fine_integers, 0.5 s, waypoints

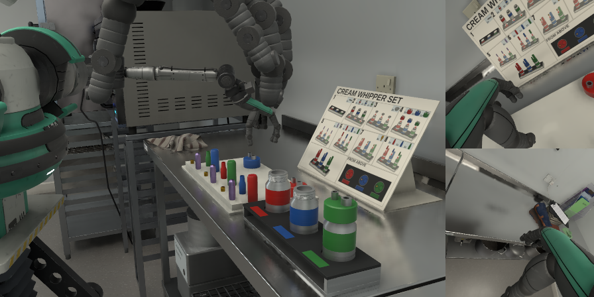R 339 -403 397, -1 0 -100, 98 -19 -1, 96, tips 15 -12 123, 21 106 124, 4 106 125, -13 107 122, -28 104 102. L 530 544 132, 0 -1 -100, -93 -37 0, 66, tips 15 -6 124, 24 -87 125, 6 -87 125, -10 -41 66, -21 -39 59. Base. Camera 351 -692 426, 5 97 -25, 100 -6 -3
33919,-40346,39746,-24214,-19973,112,9600,1495,-1204,12306,2111,10565,12424,395,10633,12532,-1254,10668,12163,-2815,10436,10223,53043,54415,13213,26021,-17549,125,6607,1507,-604,12438,2352,-8700,12507,583,-8722,12504,-981,-4052,6575,-2119,-3867,5934,0,0,0

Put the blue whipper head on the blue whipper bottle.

33922,-40339,39751,-24216,-19973,117,9600,1492,-1200,12307,2112,10562,12425,393,10631,12533,-1256,10666,12164,-2816,10434,10224,51511,67640,9486,29335,-11099,60,6577,1495,-630,12439,2346,-8681,12507,571,-8705,12539,-989,-4020,6541,-2086,-3872,5949,2,2,0
